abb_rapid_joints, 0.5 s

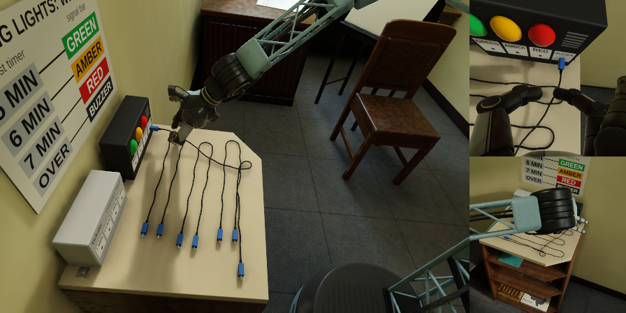R joints 52 80 48 89 63 -20 -42, 891 -231 65, 60 5 -80, 23 -97 10, 18, tips 0 -21 157, 30 124 157, 0 19 160, -30 122 159. Torso joints 656. Camera 625 364 628, 7 -70 -71, -97 -21 11
MoveAbsJ [52.3,79.6,48.5,89.0,62.6,-19.7,-41.6], vmax, fine, tool0;
g_MoveTo 17.5;
Set_thumb [0.0,-21.4,157.5];
Set_index [30.3,124.4,156.9];
Set_middle [0.0,19.4,160.3];
Set_ring [-30.3,122.2,159.3];
Set_torso [655.8];

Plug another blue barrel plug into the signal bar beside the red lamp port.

MoveAbsJ [54.2,76.4,43.4,97.7,57.6,-5.9,-51.2], vmax, fine, tool0;
Set_thumb [0.0,-21.3,157.6];
Set_index [30.3,124.5,156.8];
Set_middle [0.0,18.7,160.2];
Set_ring [-30.3,125.2,156.2];
